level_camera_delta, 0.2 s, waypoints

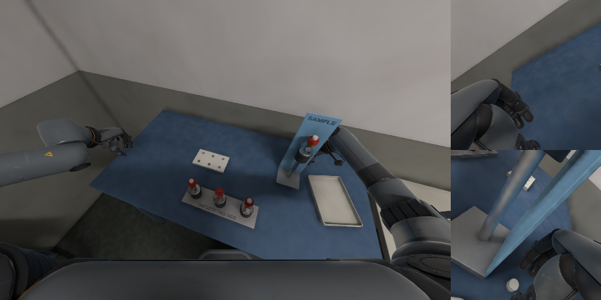R 391 659 435, 0 100 -1, -91 0 41, 35, tips 17 22 124, 26 73 125, 6 73 125, -13 40 67. L -401 473 374, 0 100 0, -1 0 -100, 27, tips 17 -25 124, 25 -68 124, 6 -69 124, -13 -40 67. Base. Head 0 52. Camera 697, 0 79 62, 100 0 0

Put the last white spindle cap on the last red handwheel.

R497519495500500500499t500500500i500499501m500500500r500500500 L500500500500500500500t500500500i501500500m500500500r500500500 B500500500
